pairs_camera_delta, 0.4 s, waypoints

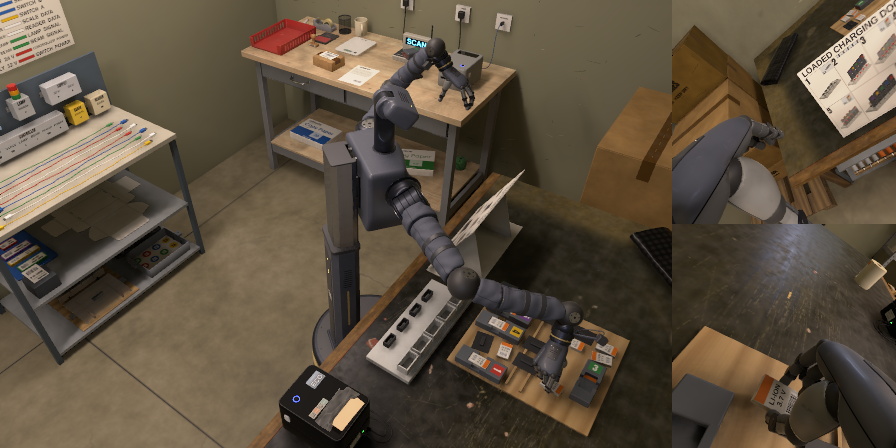R 633 469 1649, 15 80 58, -68 51 -53, 18, tips 15 23 124, 15 69 125, 6 43 64, -10 41 58, -21 40 52. L 458 -470 2187, 4 75 66, -82 -35 45, 96, tips 15 12 123, 21 -106 124, 4 -106 125, -13 -107 122, -28 -104 102. Base. Camera 2362, -4 -75 -66

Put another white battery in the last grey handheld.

R: position x=+28 y=-18 z=-11 rotation rx=-0.7 ry=-17.6 rz=-15.4 grip=-15 thumb thumb_x=+1 thumb_y=+15 thumb_z=-4 index index_x=+2 index_y=-14 index_z=-4 middle middle_x=+0 middle_y=+1 middle_z=-2 ring ring_x=+0 ring_y=+0 ring_z=+0 little little_x=+0 little_y=+1 little_z=-1 | L: position x=+0 y=+0 z=+0 | base forward=+0 left=+0 turn_left=+0.0
